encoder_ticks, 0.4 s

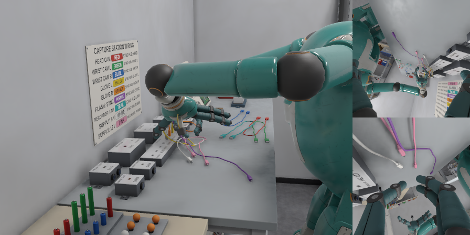R joints 74 34 -60 60 -60 83 24, 483 -22 896, -41 62 -67, -91 -27 30, 19, tips 0 -19 145, 12 18 146, -12 17 147. L joints 54 85 -45 92 -43 81 24, 411 297 998, -15 -71 -69, 97 5 -26, 126, tips 0 102 126, 12 -102 129, -12 -102 128. Torso joints 477. Base. Camera 209 1260 1275, 24 -94 -24, -97 -24 -3
2891,2440,1371,2734,1364,2997,2317,19,0,-19,145,12,18,146,-12,17,147,2663,3014,1533,3095,1555,2974,2321,126,0,102,126,12,-102,129,-12,-102,128,477,0,0,2048

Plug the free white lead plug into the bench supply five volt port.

2919,2306,1348,2526,1349,3032,2203,20,0,-19,145,12,18,146,-12,18,147,2644,3022,1542,3087,1580,2967,2301,126,0,103,125,12,-102,129,-12,-102,128,477,0,0,2048
